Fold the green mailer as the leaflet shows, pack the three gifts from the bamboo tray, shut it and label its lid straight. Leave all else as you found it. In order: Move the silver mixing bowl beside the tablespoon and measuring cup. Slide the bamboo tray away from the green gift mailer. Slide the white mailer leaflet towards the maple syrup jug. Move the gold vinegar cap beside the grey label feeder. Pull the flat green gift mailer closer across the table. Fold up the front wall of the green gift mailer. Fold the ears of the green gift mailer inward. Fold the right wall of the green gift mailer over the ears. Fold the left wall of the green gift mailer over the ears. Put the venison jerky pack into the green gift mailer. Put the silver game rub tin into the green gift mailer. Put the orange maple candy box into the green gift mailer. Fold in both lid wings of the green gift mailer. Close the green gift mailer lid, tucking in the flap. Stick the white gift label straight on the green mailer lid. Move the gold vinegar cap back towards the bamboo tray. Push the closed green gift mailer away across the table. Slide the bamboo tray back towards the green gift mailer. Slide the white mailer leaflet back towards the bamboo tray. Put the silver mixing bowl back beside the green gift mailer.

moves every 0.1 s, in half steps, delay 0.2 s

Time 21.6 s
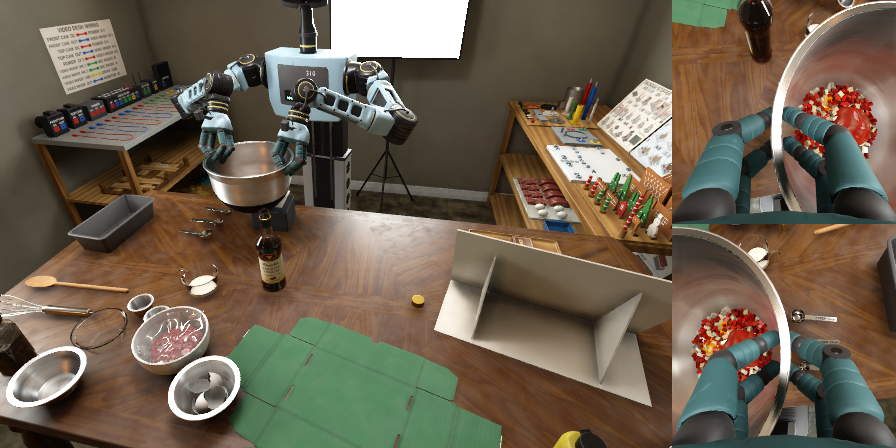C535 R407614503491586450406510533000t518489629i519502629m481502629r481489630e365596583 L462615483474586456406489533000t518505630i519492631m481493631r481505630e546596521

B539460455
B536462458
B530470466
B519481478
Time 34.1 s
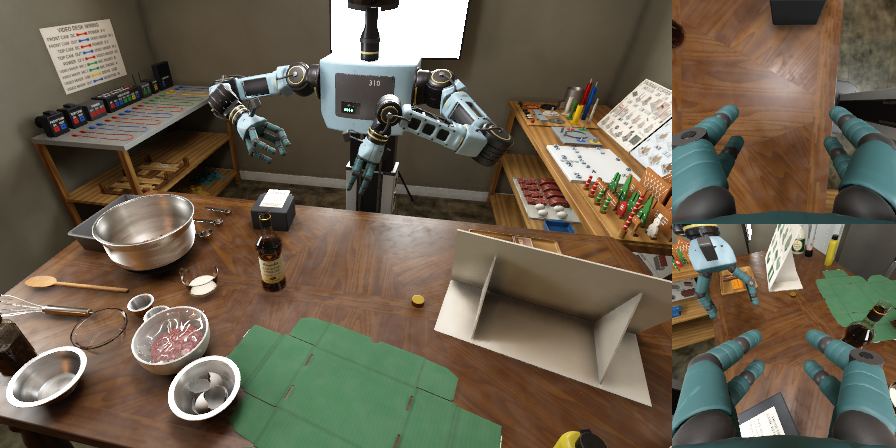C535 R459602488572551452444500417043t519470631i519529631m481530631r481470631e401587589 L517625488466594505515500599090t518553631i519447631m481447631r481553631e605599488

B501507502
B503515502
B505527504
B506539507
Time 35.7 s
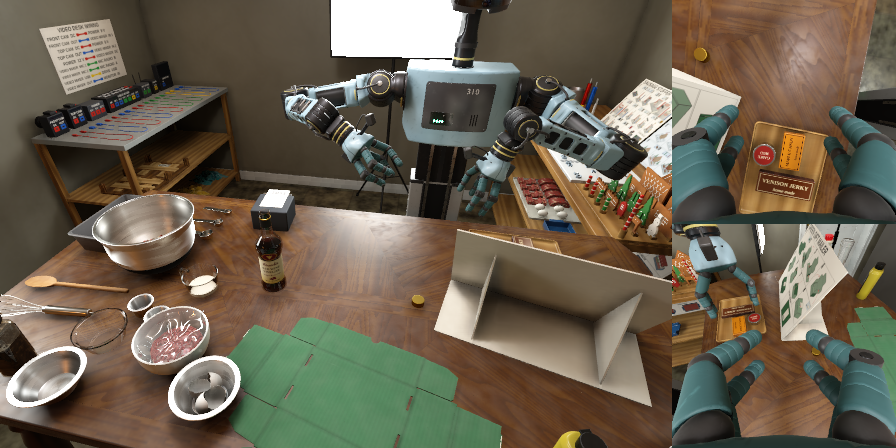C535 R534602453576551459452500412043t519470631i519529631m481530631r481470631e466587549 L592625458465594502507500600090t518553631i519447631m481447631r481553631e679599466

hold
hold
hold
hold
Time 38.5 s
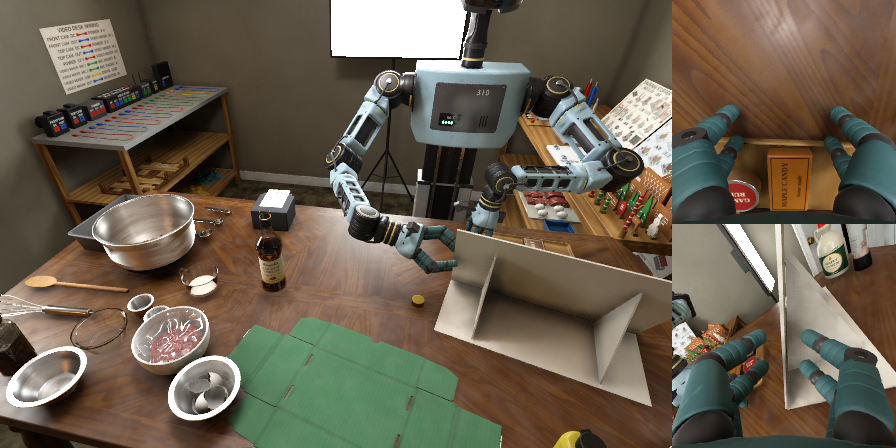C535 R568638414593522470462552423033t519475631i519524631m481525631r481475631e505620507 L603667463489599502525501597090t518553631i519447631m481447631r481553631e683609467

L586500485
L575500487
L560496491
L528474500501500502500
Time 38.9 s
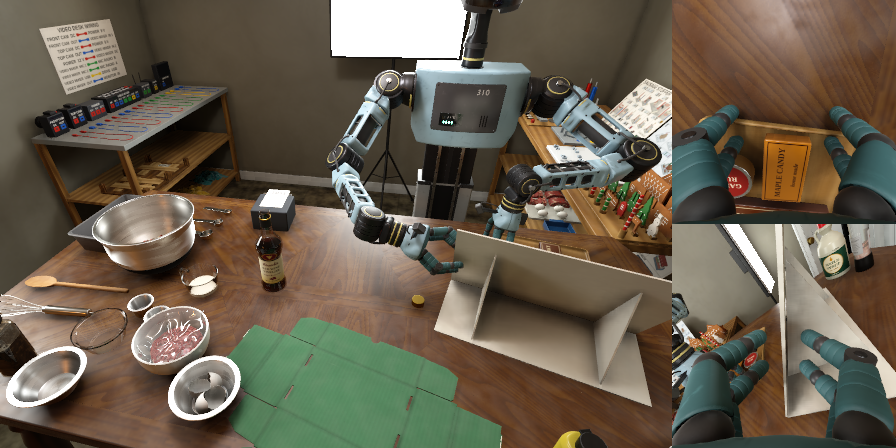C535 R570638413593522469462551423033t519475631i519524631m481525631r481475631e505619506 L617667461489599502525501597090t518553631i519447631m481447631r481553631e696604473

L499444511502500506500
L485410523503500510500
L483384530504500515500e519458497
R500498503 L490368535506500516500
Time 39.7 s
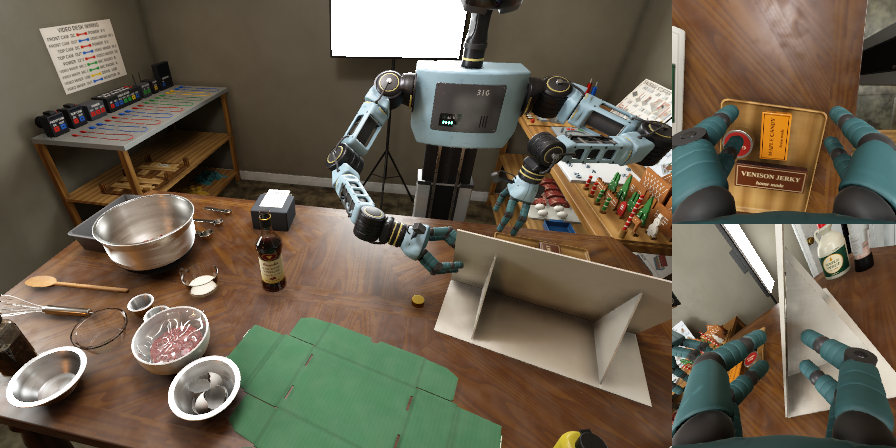C535 R570638413593522469462551423033t519475631i519524631m481525631r481475631e505619506 L619643465479598505524501597090t518553631i519447631m481447631r481553631e705594476

hold
hold
hold
hold
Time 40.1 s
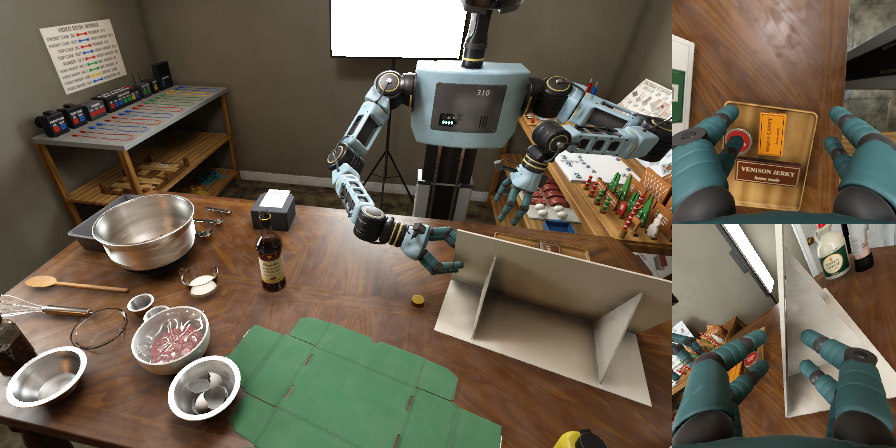C535 R570638413592523469462551423033t519475631i519524631m481525631r481475631e505619506 L619638467477597506525500597090t518553631i519447631m481447631r481553631e707591477

hold
L500500500
L499500498
hold
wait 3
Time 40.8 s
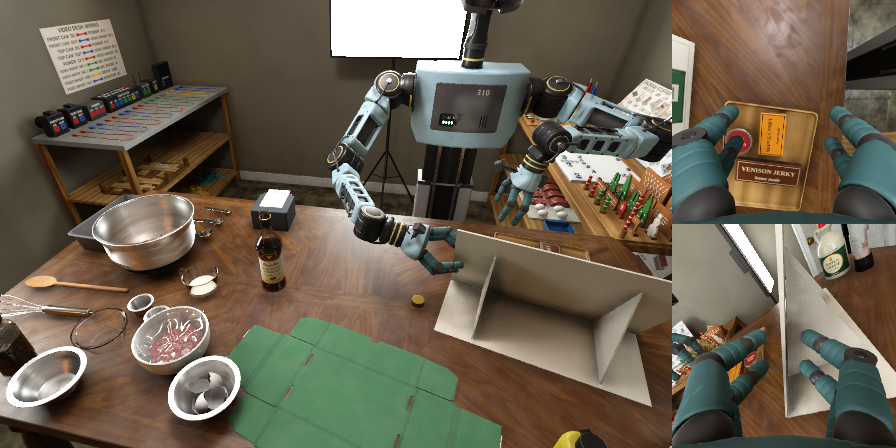C535 R570638413592523469462551423033t519475631i519524631m481525631r481475631e505619506 L619638466477597506525500597090t518553631i519447631m481447631r481553631e706591477

Rt500505500i500496500m500495500r500505500 L470522499498500494500
L439544496495500488500
Ri500496500m500495500r500506500 L414564494494500484500
Rt500505500i500496500m500495500r500506500 L404572492493500482500
Ri500496500m500495500r500505500 L411578494494500484500
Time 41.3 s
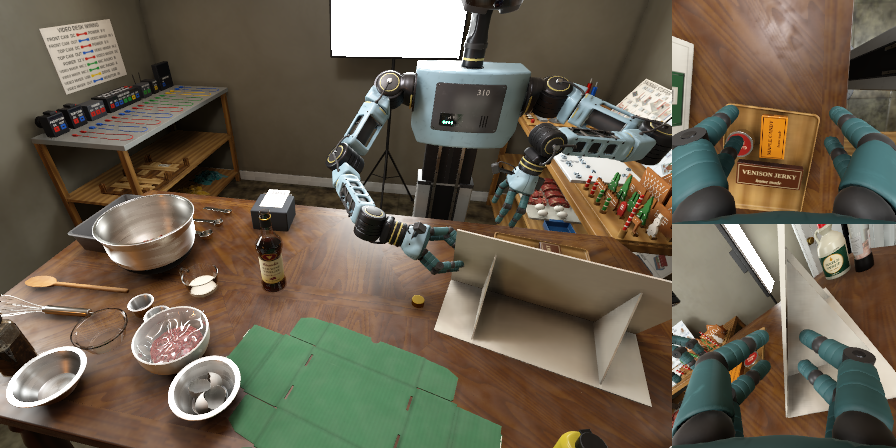C535 R570638413592523469462551423027t519479631i519522631m481522631r481478631e505619506 L616641466479598506525499597090t518553631i519447631m481447631r481553631e703594473

Rt500505500i500496500m500495500r500505500 L426582497494500487500
Rt500505500i500496500m500495500r500505500 L453584500495500491500
Rt500505500i500496500m500495500r500505500 L477584501e469530500
Rt500505500i500496500m500495500r500506500 L493574501e487522506
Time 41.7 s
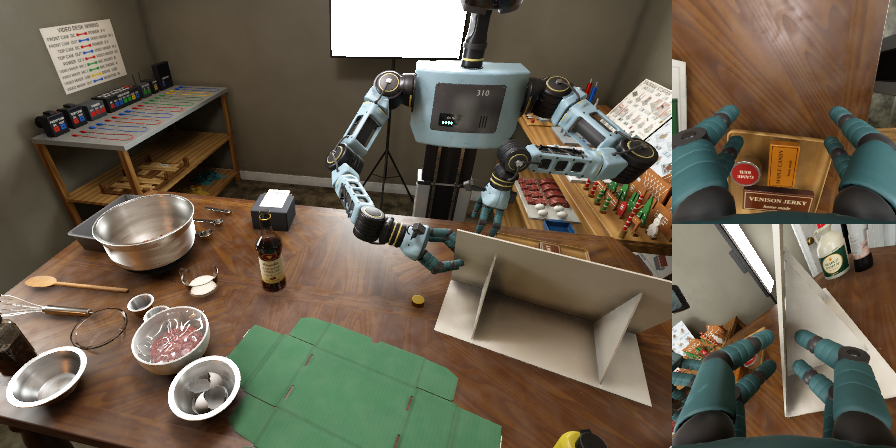C535 R569638413592522469462552423018t519484631i519518631m481517631r481484631e505619506 L603652464488599504525499597090t518553631i519447631m481447631r481553631e685602465

Rt500505500i500496500m500495500r500505500 L501562502
Rt500505500i500496500m500495500r500506500 L503548500
Rt500505500i500496500m500495500r500506500 L501536502
Rt500499500i500496500m500495500 L501522502
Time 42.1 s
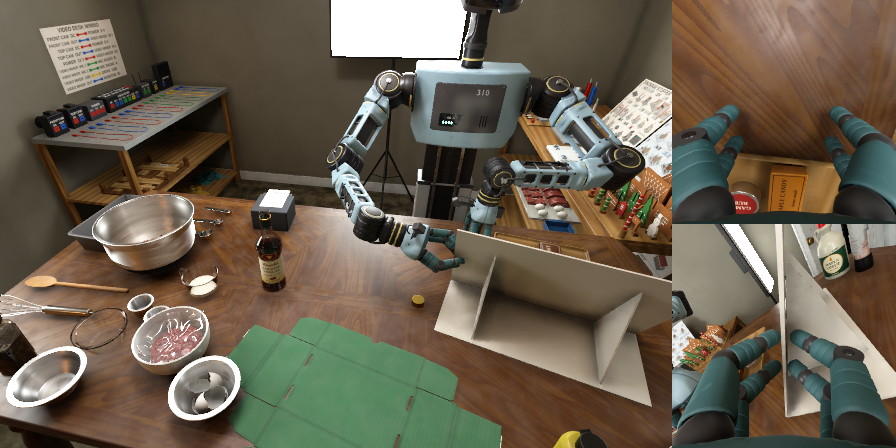C535 R570638413592523469462551423008t519490631i519513631m481511631r481490631e505619506 L600664464490599503525500597090t518553631i519447631m481447631r481553631e681606465

Rt500499500i500496501m500500499r500500499
Ri500496500m500500499
Ri500495500
Rt500505498i500493497m500490497r500510496
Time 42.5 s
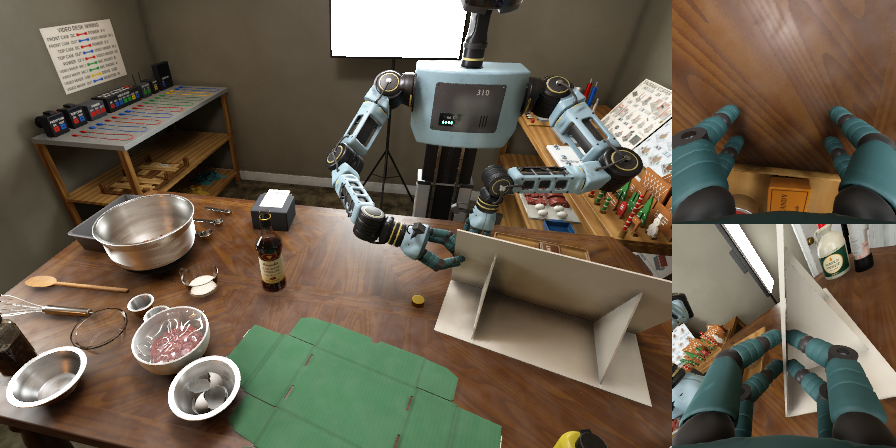C535 R569638413592522469462551423002t519491631i519509631m481509632r481492632e505619506 L600669464490599502525500597090t518553631i519447631m481447631r481553631e681608466

Rt500514493i500481489m500478489r500523488
Rt500521488i500471480m500469480r500533479 L501500502
Rt500521487i500470478m500468478r500534477 L501504502
Rm500468478 L501508502
L500508503
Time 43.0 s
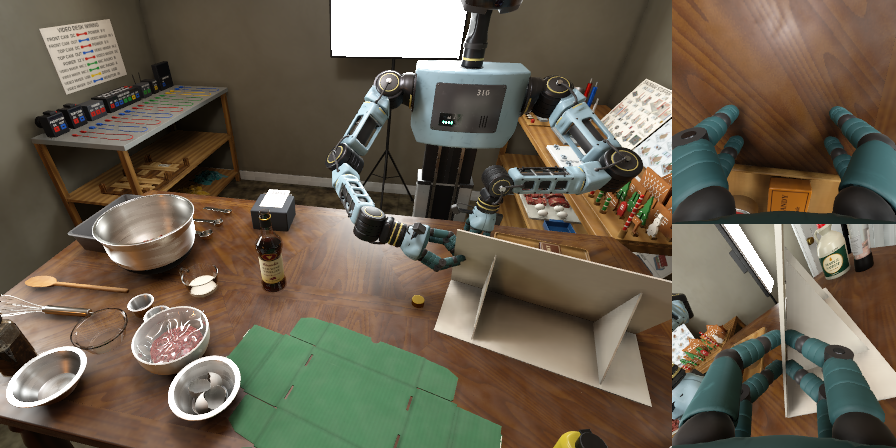C535 R570638413592523469462552423000t519493630i519506631m481507631r481494631e505619506 L600669464490599502525500597090t518553631i519447631m481447631r481553631e681608466

Rt500520489
hold
hold
R508498501 L511500501
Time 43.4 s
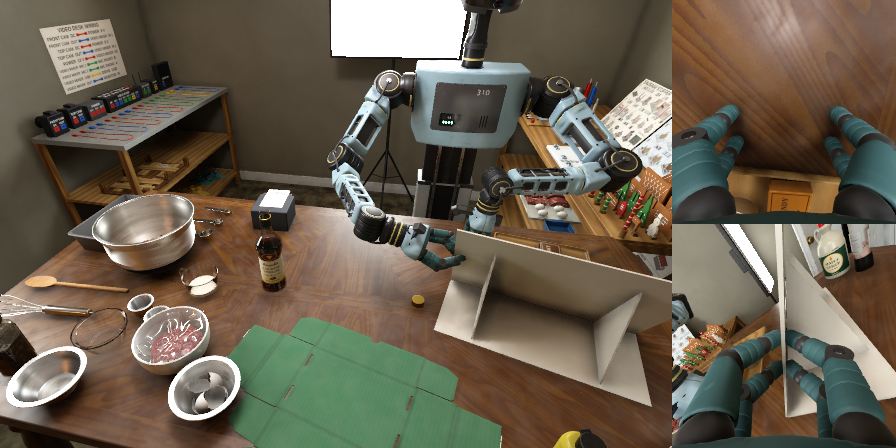C535 R570638413592523469462552423000t519493630i519506630m481507631r481494631e505619505 L600670464490599502525500597090t518553631i519447631m481446631r481553631e681608466

R520498499 L526498497m500501500
R545498494 L546496493
R566498489 L562496490
R583498487 L571498488
R588498486 L575500487
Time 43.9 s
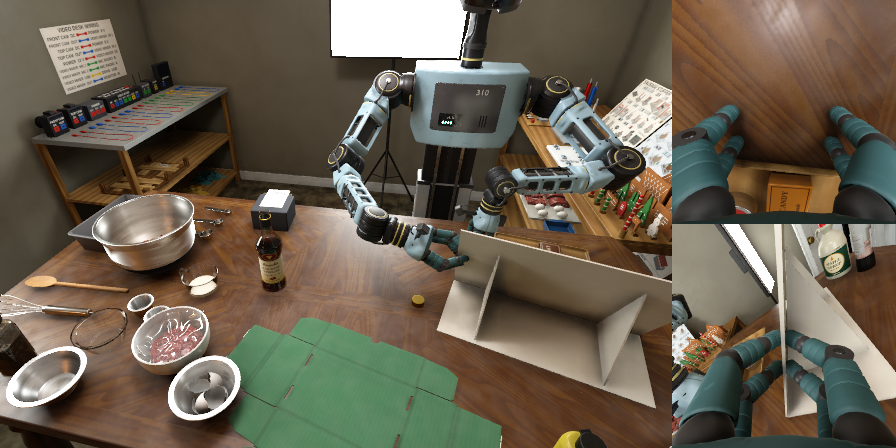C535 R573638412593523469462552423000t519493630i519506630m481507631r481494631e506619505 L604670463490599502525500597090t518553631i519447631m481447631r481553631e684608467

R591498486 L573500488
R591498486 L571500488
R591498486 L563498488
R591498486 L553496492
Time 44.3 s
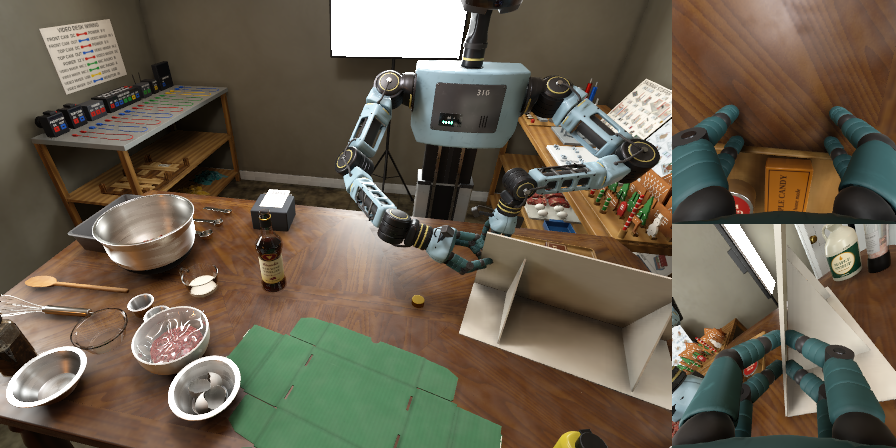C535 R586638410593523470462552423000t519494630i519506630m481507631r481494631e513620501 L615670461490599502525501597090t518553631i519447631m481447631r481553631e694604471

R591498486t500519489m500467477 L527482498501500502500
R589498485 L504464507
R589498485e560486468 L496438514502500506500
R589498485 L498418520503500510500e524466506
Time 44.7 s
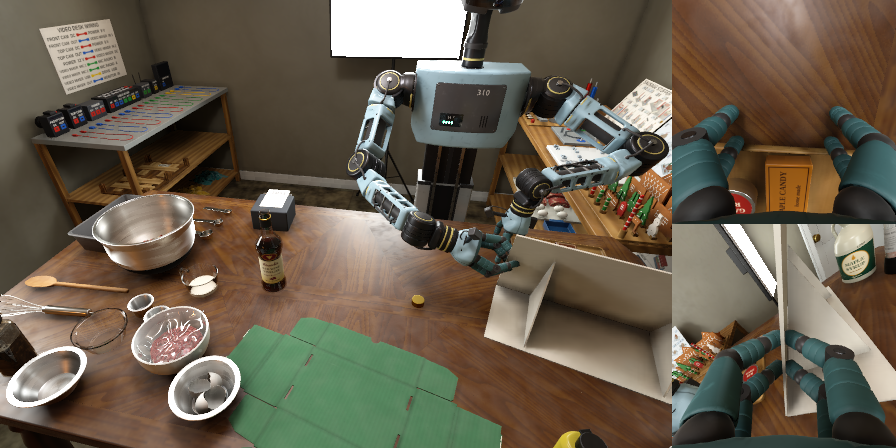C535 R600638407593523470462552423000t519493630i519506630m481507631r481494631e521620497 L622668460489599502525500597090t518553631i519447631m481447631r481553631e701601475

R589498488 L508406522503500513500e536454514
R589498488 L512400524504500515500
R583498490 L513398525504500515500
R575498489 L512400524504500515500
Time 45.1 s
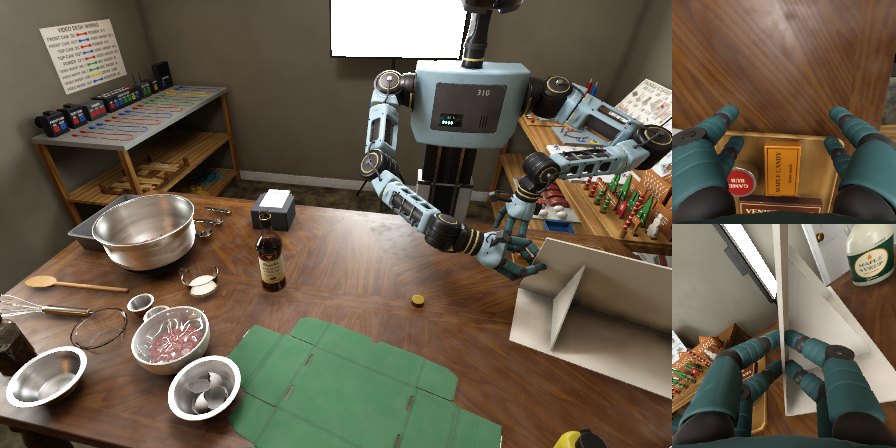C535 R613638405593522470462552423000t519493630i519506630m481506631r481494631e530618492 L622657462484599503525501597090t518553631i519447631m481447631r481553631e704597476

R563498491 L510426518
R550498494 L505456512
R533498496
R517498499
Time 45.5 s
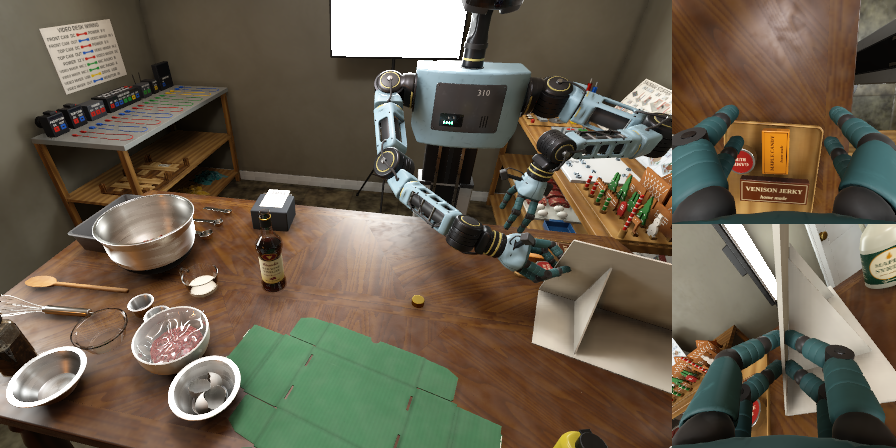C535 R625638403593522470462552423000t519493630i519506630m481506631r481494631e540615489 L624643465477597505525501597090t518553631i519447631m481447631r481553631e710590480

hold
hold
hold
Rt500515493i500477486m500474484r500527484 Lt500494500i500505500m500506500r500494500
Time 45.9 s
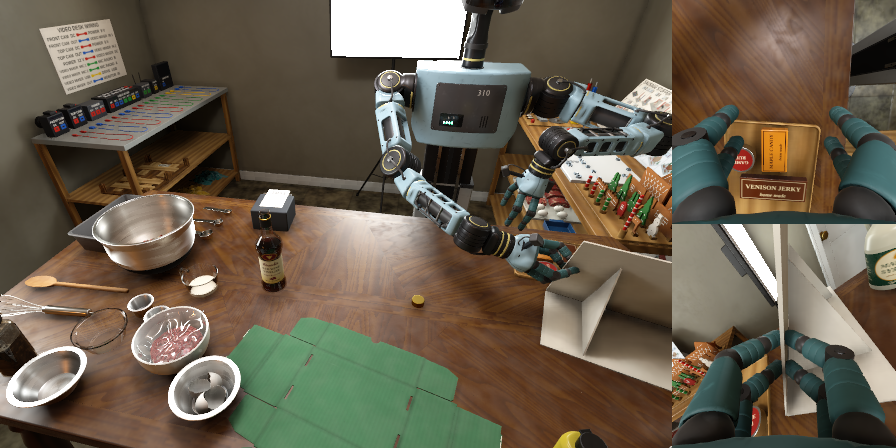C535 R628638402592523469462552423000t519493630i519506630m481506631r481494631e545614488 L624641465477597506525500597090t518553631i519447631m481447631r481553631e710589481

Rt500505498i500492496m500491496r500510496 Lt500487500i500511500m500512500r500488500
Rt500499500i500501500m500501500r500499500 Li500511500m500512500r500488500
Rt500497500i500503500m500503500r500497500 Lt500488500i500511500m500511500r500488500
Rt500495500i500504500m500505500r500495500 Lt500488500i500511500m500512500r500488500
Rt500482500i500518500m500518499r500481499 Lt500488500i500511500m500512500r500488500
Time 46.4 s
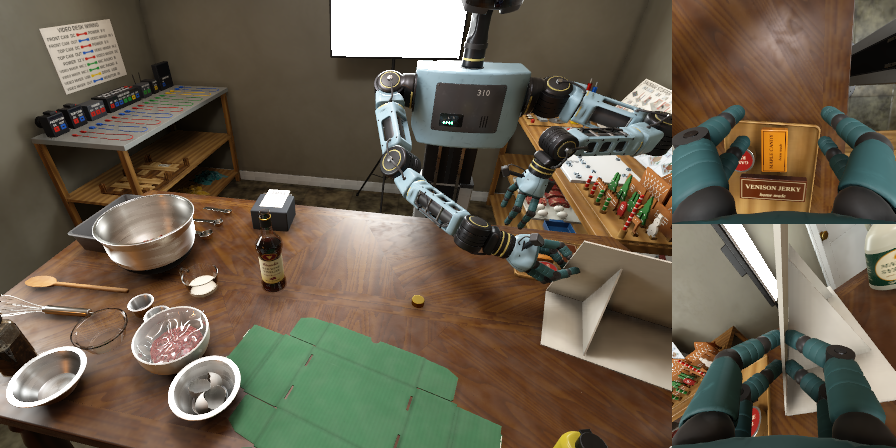C535 R628638402592523469462551423000t519492630i519507631m481508631r481493632e545614488 L624641465477597506525500597071t518543631i519455631m481456631r481544631e711589481

Rt500474500i500527500m500527499r500473499 Lt500488500i500511500m500512500r500488500
Rt500479500i500522500m500522500r500478499 Lt500488500i500512500m500512500r500488500
Rt500489500 Lt500488500i500512500m500512500r500488500
Ri500505500r500495500 Lt500495500i500513500m500512500r500488500
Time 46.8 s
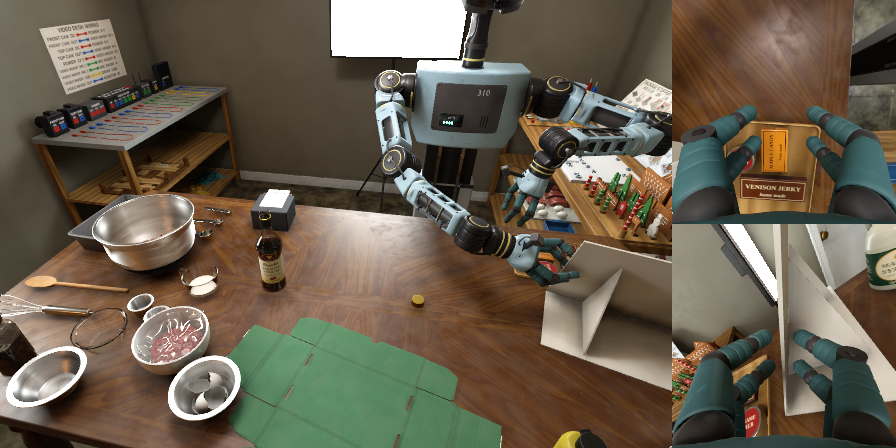C535 R629638402592523469462551423030t519476631i519522631m481522631r481478632e545614488 L624641465477597506525500597045t518529631i519467631m481469631r481531631e711589481

Lt500495500i500506500m500506500r500495500
Li500506500m500505500r500495500
Lt500496499i500505498m500505498r500496498
Lt500492497i500512496m500512496r500488496
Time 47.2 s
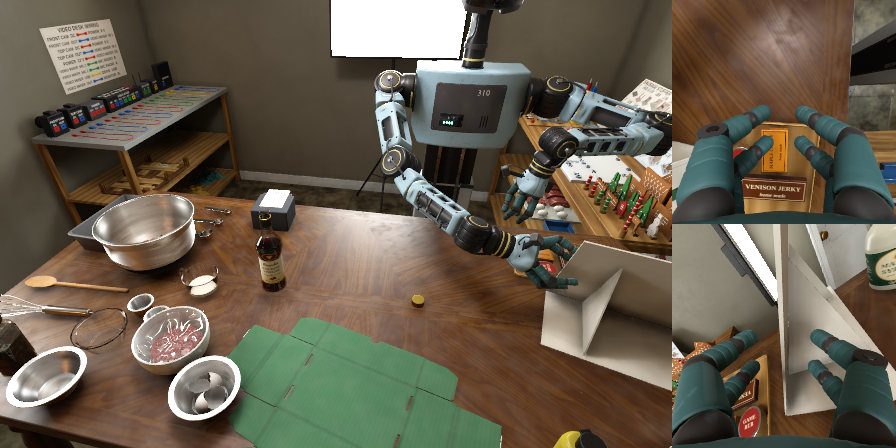C535 R628638402592523469462551423053t519465631i519534631m481535631r481465631e545614488 L624641465477597506525500597022t518519631i519480632m481482631r481519631e710589481

Lt501500500i500502500m500501500r500499500
Lt500502501
Lm500495502
hold
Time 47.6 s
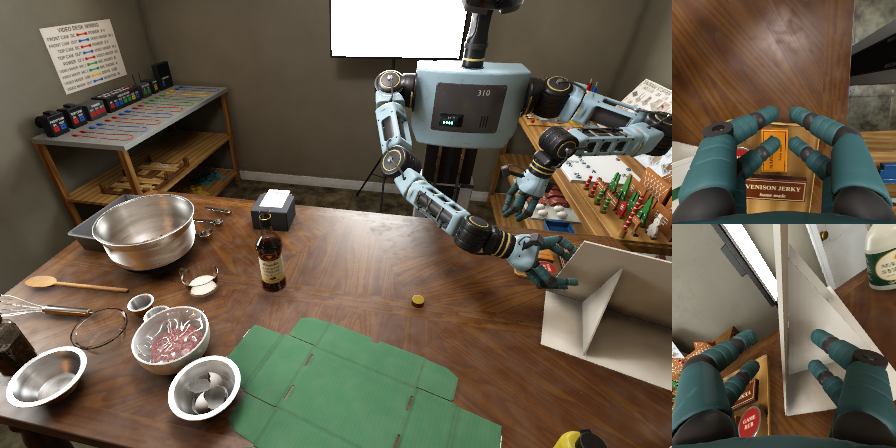C535 R628638402592523469462551423053t519465631i519535631m481535631r481465631e545614488 L624641465477597506525500597008t518512629i519488629m481489629r481512629e710589481

R494498505
R473498515
R449498527
R427496538
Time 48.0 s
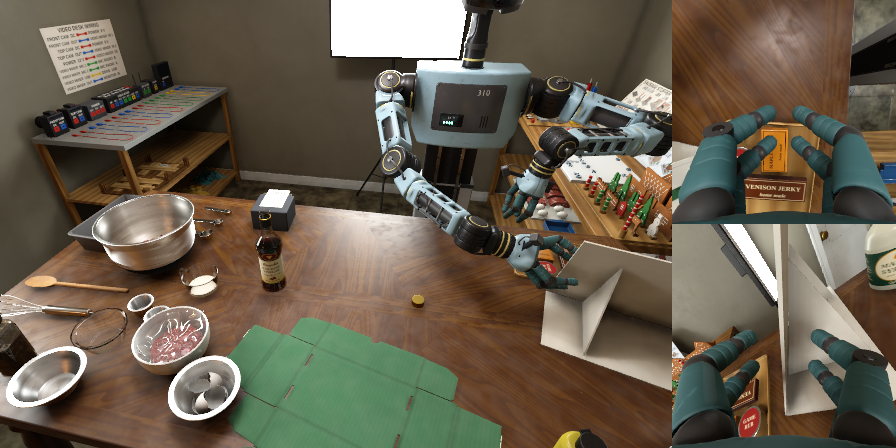C535 R628638402592523469462551423053t519465631i519535631m481535631r481465631e545614488 L624641465477597506525500597015t518516631i519484631m481485631r481516631e710589481

R414494547 L496500501501498502500
R397492555e391526545 L488502486496484508500
R383490559500500503500 L480504470494468515500
R369492555502502514500 L473504455491456521500
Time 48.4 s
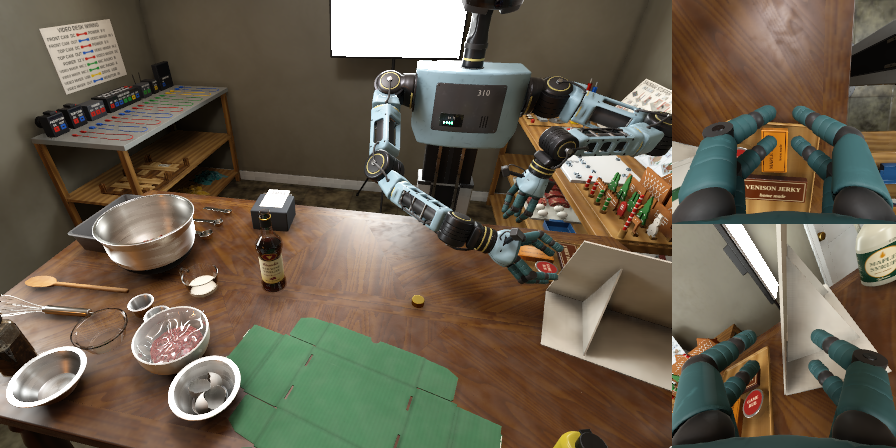C535 R616637408592523469461551423053t519465631i519535631m481535631r481465631e530620493 L623642465476597505523501597015t518516631i519484631m481484631r481516631e711589481

R360498545505504527500 L467506449489450525500
R359510528509508545500 L466506447488448526500
R359520509513514559500 L465506446488448526500
R360526495515518571500 L465506446488448526500
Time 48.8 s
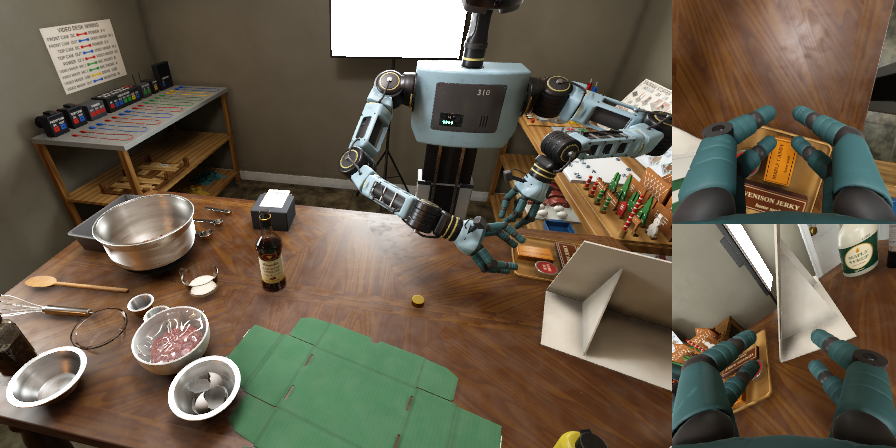C535 R598637414589531467455549425053t519465631i519535631m481535631r481465631e515620499 L620642458466594496503506600015t518516631i519484631m481484631r481516631e711589482

R359530488516520578500 L465506446486446527500
R359532485516520581500e458416481 L465506446486446527500
R360534482517520582500e474422478 L463506447486446527500
R360534482516522584500e490432472 L463506447488448529500
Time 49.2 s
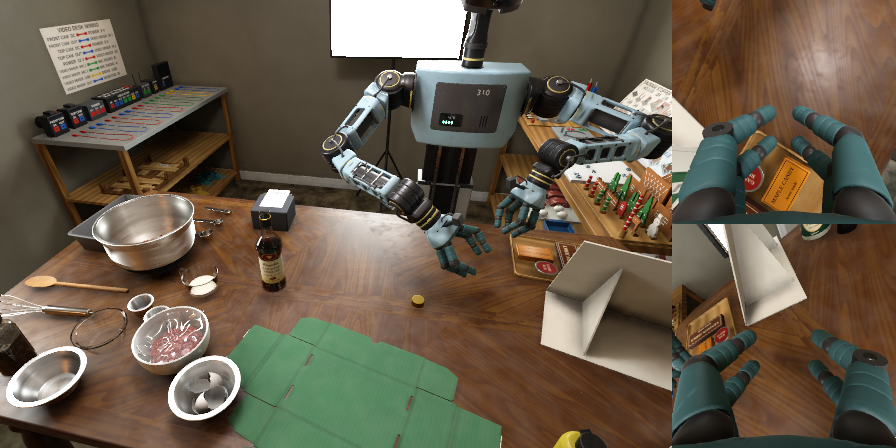C535 R577642414570562464435534432053t519465631i519535631m481535631r481465631e501609500 L614644449458588479474510596015t518516631i519484631m481484631r481516631e711592482

R367532481516522581500e503442469 L463506447488448529500
R399520486512518561500 L462506446488446529500
R437510490 L462506446486446527500
L462506446488446526500e456550482
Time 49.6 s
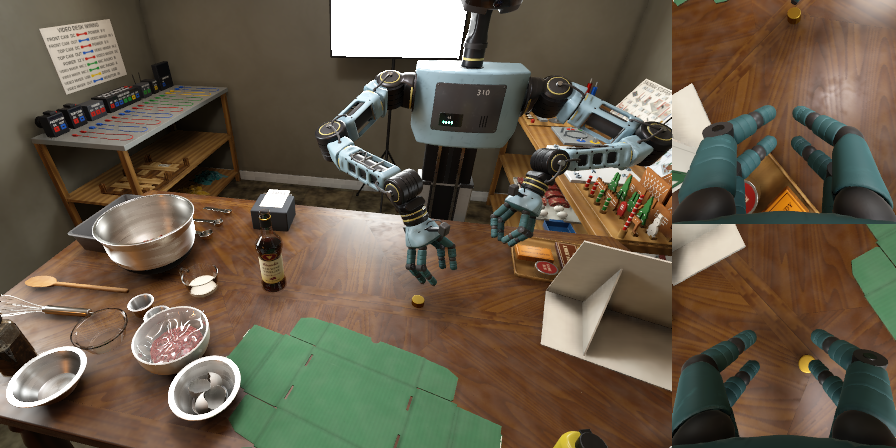C535 R556648411535587464419508442053t519465631i519535631m481535631r481465631e498599497 L609645440454580462447510584015t518516631i519484631m481484631r481516631e708596481

L462506448488446526500e450552482
L462506448488446526500e446554483
R500498503 L463506450488448526500
L472504464490462519500
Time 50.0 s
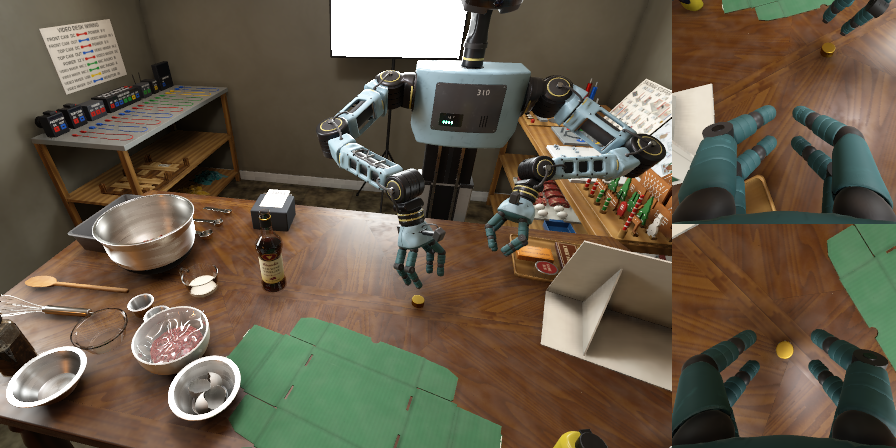C535 R550649410524591465417501445053t519465631i519535631m481535631r481465631e498596495 L603646431457572445425505566015t518516631i519484631m481484631r481516631e702604478

L483500480492476512500
L494498492
hold
hold
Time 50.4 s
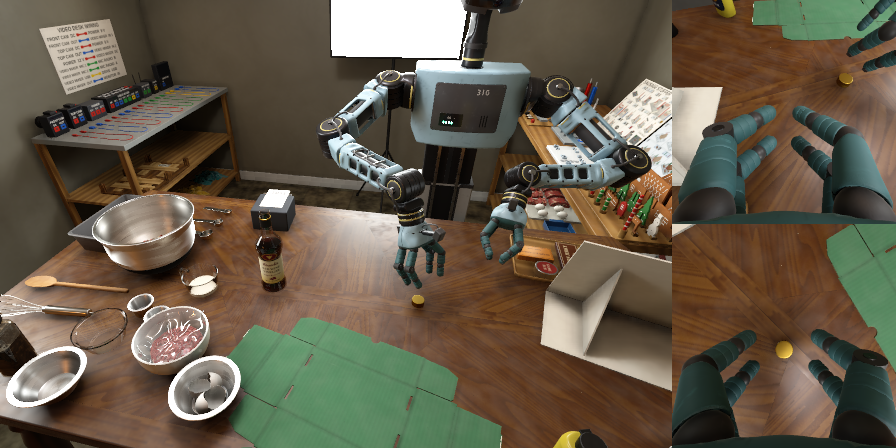C535 R550649410523591465417500445053t519465631i519535631m481535631r481465631e498595495 L599646425462565434413500550015t518516631i519484631m481484631r481516631e695611476

hold
R500532497t500505500i500495500m500495500r500505500
R502566493498498501500
R504588492t500501500i500498500m500498500r500502500
R504590492t500506499i500490498m500490498r500510498
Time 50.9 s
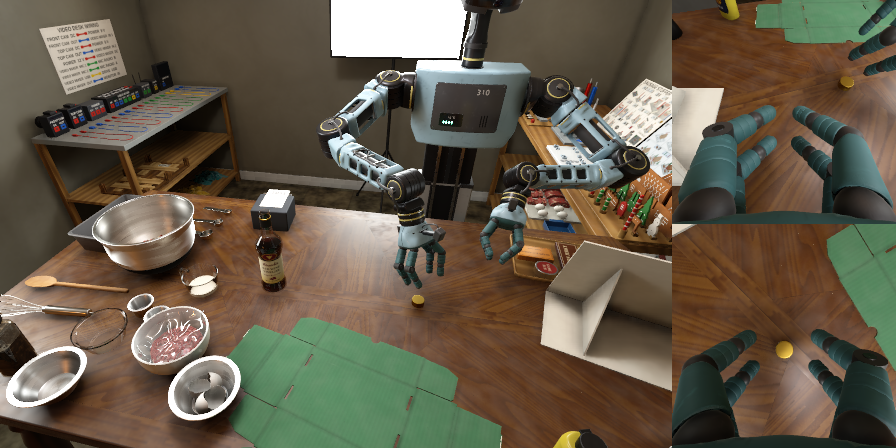C535 R550650410523591465417500445052t519466631i519534631m481535631r481465631e498596495 L599646425463564433413500549015t518516631i519484631m481484631r481516631e695611476

R502576496t500501500i500499500m500499500r500501500
R500560500t500506500i500492499m500492499r500508499
R498538501t500498501i500503501m500503501r500498501
R498520501
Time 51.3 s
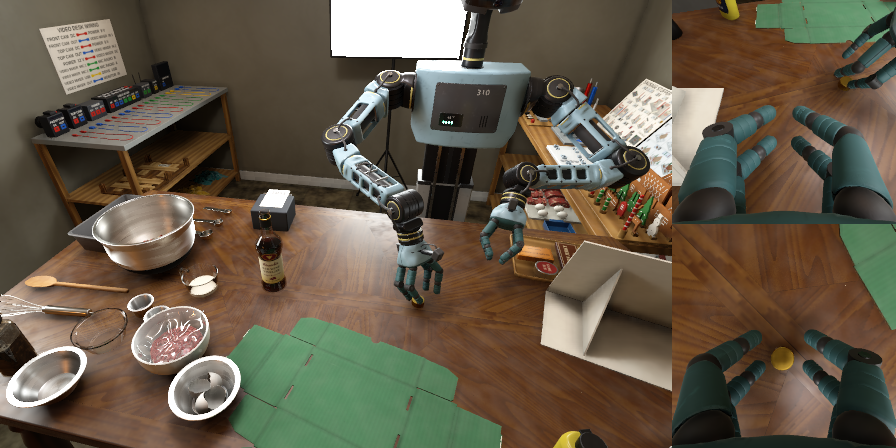C535 R551663408523591465417500444039t519471630i519527630m481528630r481472630e502601494 L599646425463564433413500549015t518516631i519484631m481484631r481516631e695611476

Rt500497500
Rm500502500r500498500
hold
hold
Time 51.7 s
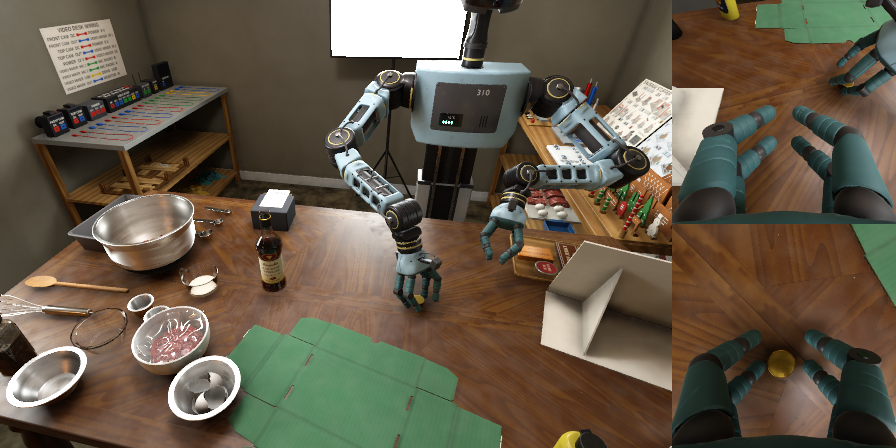C535 R551668408523591465417500444043t519470631i519529631m481529631r481471631e504603495 L599646425463564433413500549015t518516631i519484631m481484631r481516631e695611476

R504500502t500506500i500494500m500494500r500506500
R507500499t500512500i500488500m500488500r500512500
Rt500512500i500488500m500488500r500512500
R504498499t500502500i500495499m500495499r500505499
Rt500503498i500492497m500491497r500509497
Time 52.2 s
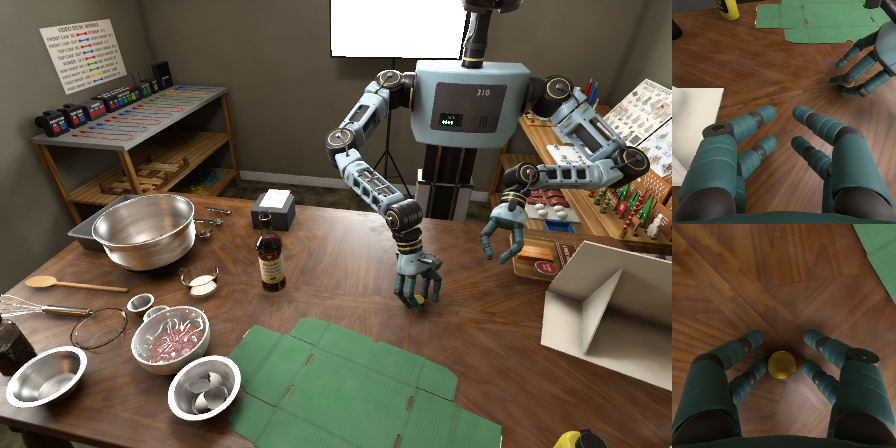C535 R551668408523591465417500444034t519475631i519525631m481526631r481475631e504603494 L599646425463564433413500549015t518516631i519484631m481484631r481516631e695611476

Rt500505497i500489495m500487495r500513495
Rt500506498
Ri500494498r500513496
hold
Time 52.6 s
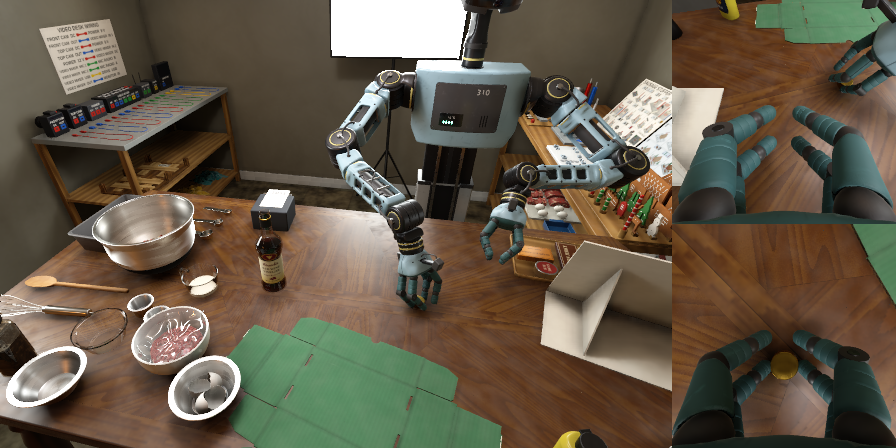C535 R552668408523591465417500444016t519482629i519515629m481522631r481479631e504603494 L599646425463564433413500549015t518516631i519484631m481484631r481516631e695611476

R500494503
R500474503
R494452508
R466444531500504500500e452472524
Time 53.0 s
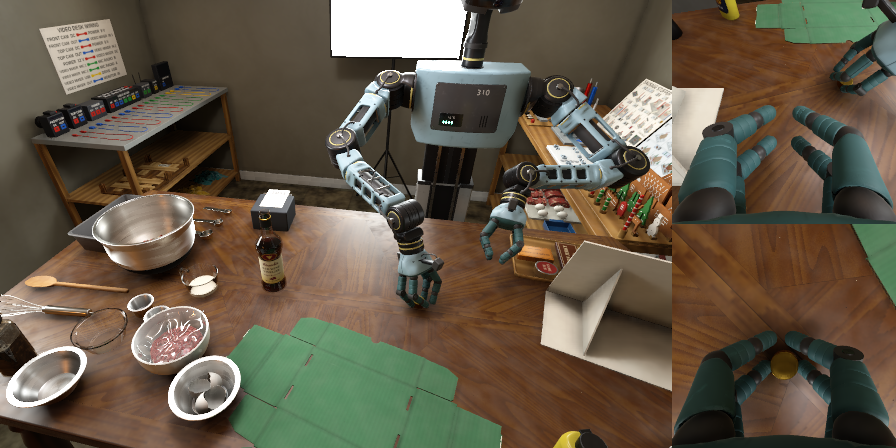C535 R552668408523591465417500444007t519486629i519509627m481521631r481479631e504603494 L599646425463564433413500549015t518516631i519484631m481484631r481516631e695611476

R434448561500506500500e423470554
R399464591500510500500e402472585
R377478609500510500500e397474610
R366488618502512499500e403470624
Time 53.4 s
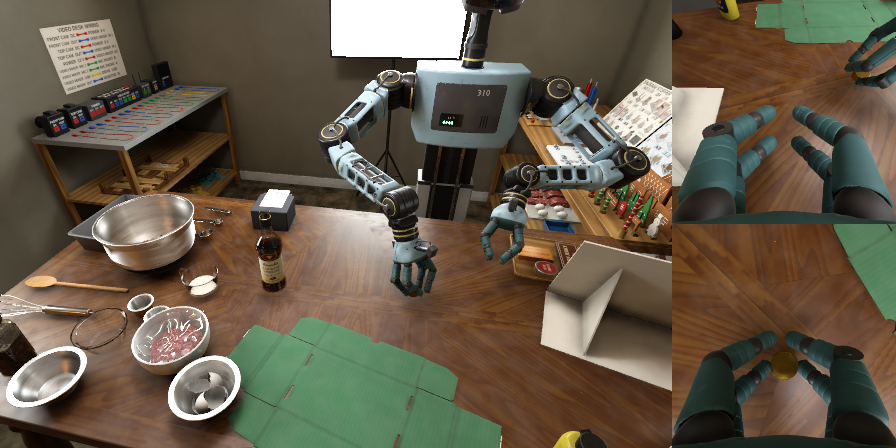C535 R546660412522591464416499446007t519486629i519509627m481521631r481479631e498600497 L599646425463564433413500549015t518516631i519484631m481484631r481516631e695612476

R362492622502512499500
R362494622502512499500
R362496622503512500500
R361496617503512500500
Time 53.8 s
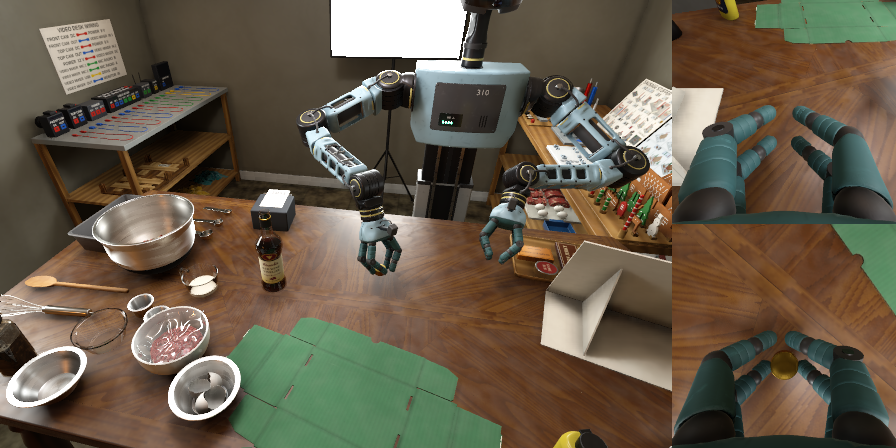C535 R526658429520590462413499451007t519486629i519509627m481521631r481479631e483596515 L599646425463564433413500549015t518516631i519484631m481484631r481516631e695611476

R359498609503512500500
R358502599501512502500
R356506587501512502500
R356508577501512502500
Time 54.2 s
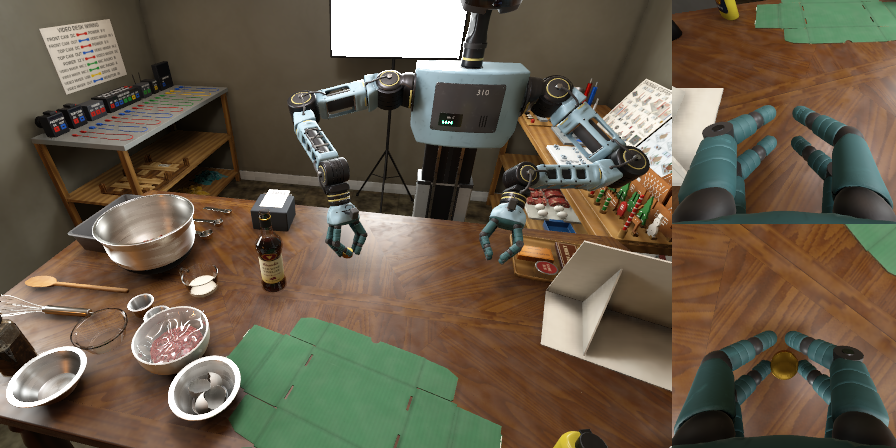C535 R505658446518590461410500457007t519486629i519509627m481521631r481479631e474588536 L599646425463564433413500549015t518516631i519484631m481484631r481516631e695611476

R354510568501512502500
R355512564500512500500
R360512560500512500500
R387522548
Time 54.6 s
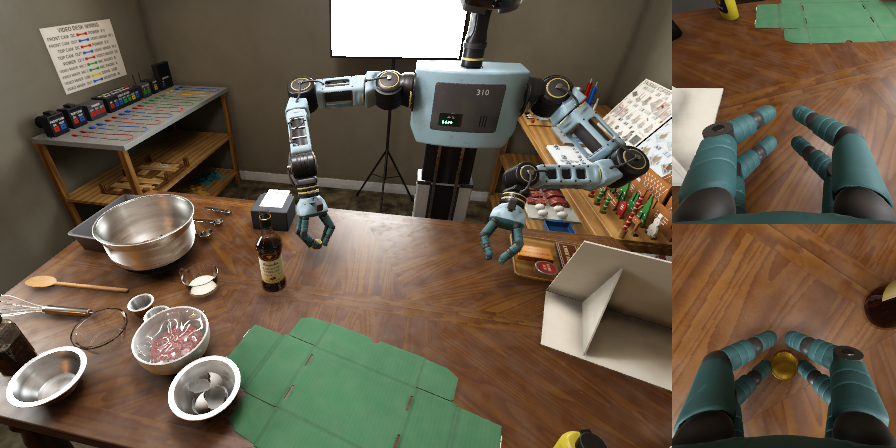C535 R482659458516590460407500463007t519486629i519509627m481521631r481479631e473581549 L599646425463564433413500549015t518516631i519484631m481484631r481516631e695611476

R420532536501506502500
R456540522
R479540510
R494530505
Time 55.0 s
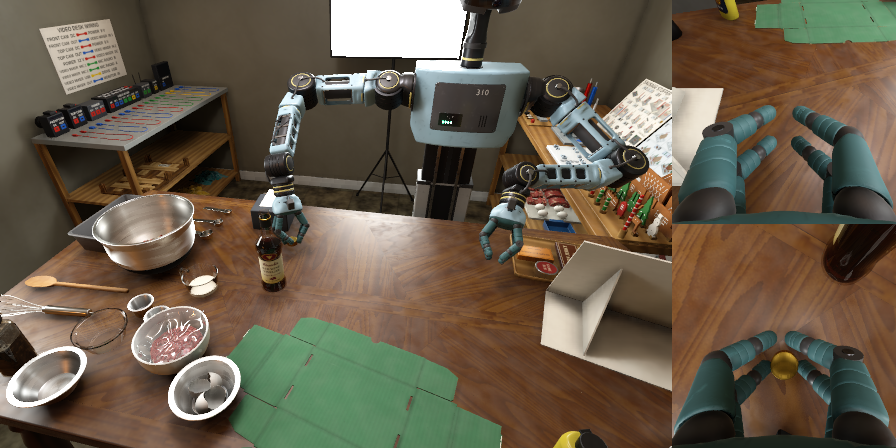C535 R465663465514591460406500467007t519486629i519509627m481521631r481479631e473578554 L599646425463564433413500549015t518516631i519484631m481484631r481516631e695611476

hold
hold
R501500502
hold
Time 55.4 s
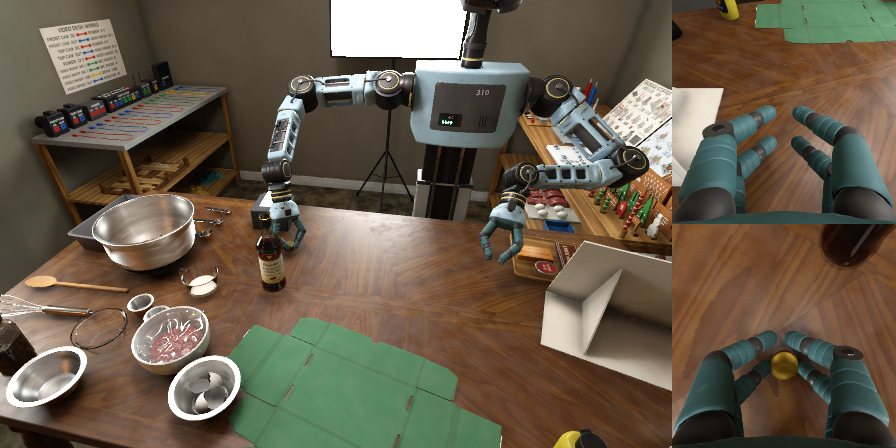C535 R463668465514591460405500467007t519486629i519509627m481521631r481479631e473580552 L599646425463564433413500549015t518516631i519484631m481484631r481516631e695611476

R501498502
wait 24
Rt500496501i500505502m500493498r500508498
Rt500486502i500517504m500505500r500495500
Rt500479502i500527504m500515500r500485500
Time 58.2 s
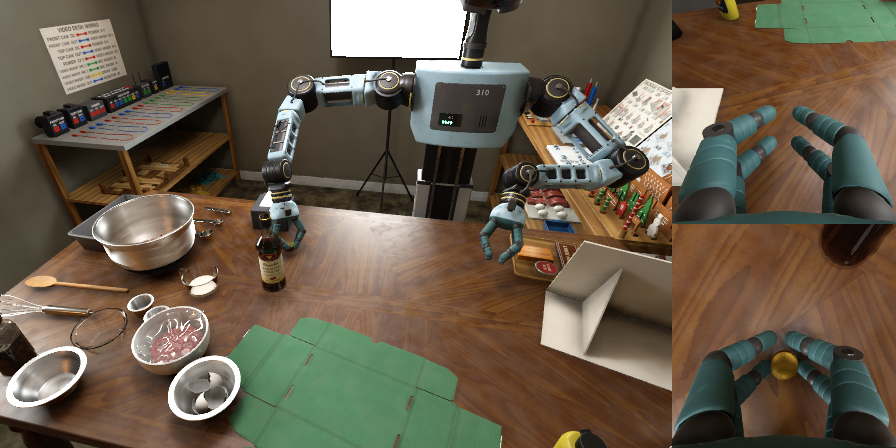C535 R463668465513591460405500467007t519486629i519509627m481521631r481479631e473580552 L599646425463564433413500549015t518516631i519484631m481484631r481516631e695611476

Rt500481501i500525502m500516500r500483500
Rm500513500
Rt500495500r500493500
Ri500503500m500502500
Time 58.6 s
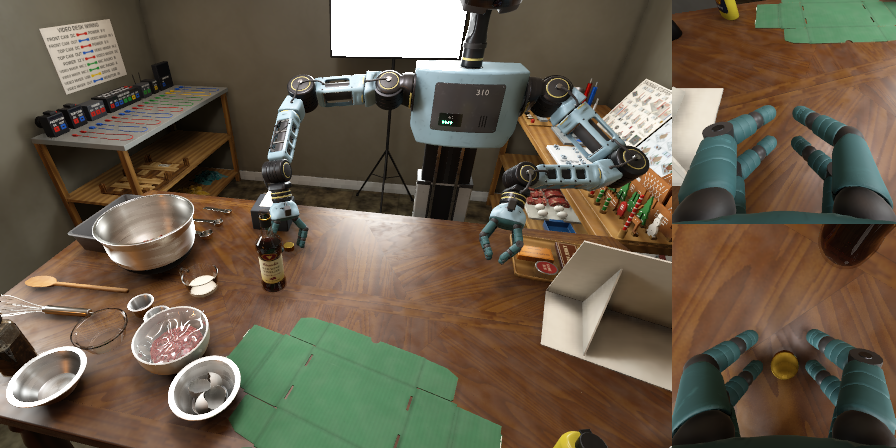C535 R463668465513591460405500467052t519465631i519533631m481534631r481466631e473580552 L599646425463564433413500549015t518516631i519484631m481484631r481516631e695611476

Rr500499500
hold
R501496502
R501478502
R503456500
R515430493
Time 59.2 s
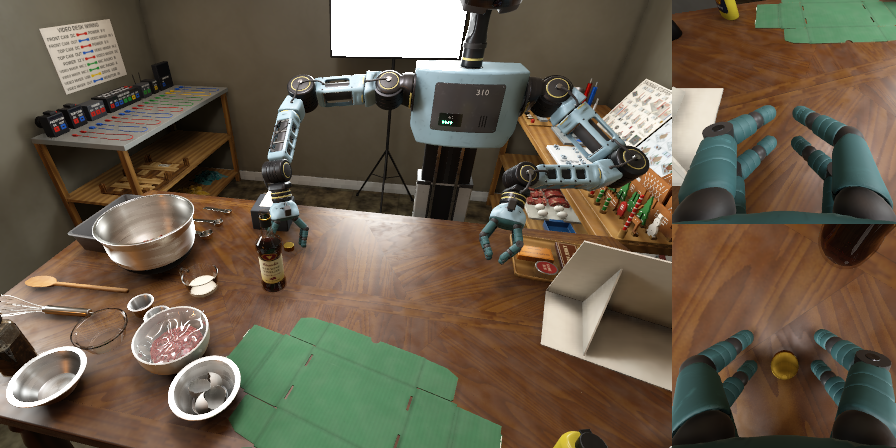C535 R463668465513591460405500467060t519462631i519538631m481538631r481462631e473580552 L599646425463564433413500549015t518516631i519484631m481484631r481516631e695611476

R531412481
R558416457494504500500
R583428428489508499500
R603454402483512499500
